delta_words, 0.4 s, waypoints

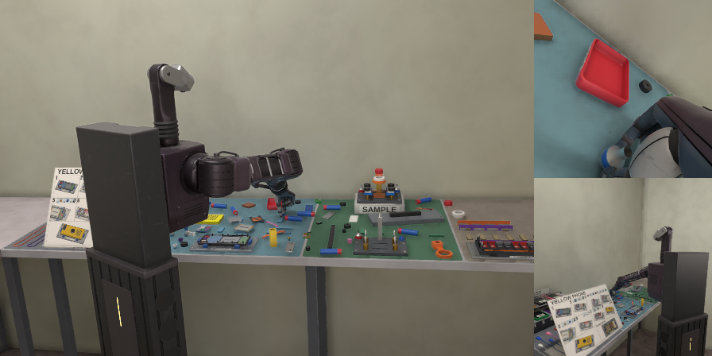R 24 656 1929, 0 100 0, 41 0 91, 9, tips 13 23 104, 13 52 105, 6 37 56, -8 34 50, -18 33 45. Base. Camera 669, -1 26 97, 100 5 0

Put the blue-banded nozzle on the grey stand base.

R up 26 cw 2 close 9t501503499i501497499m500501501r500502501l500501501 B500500500
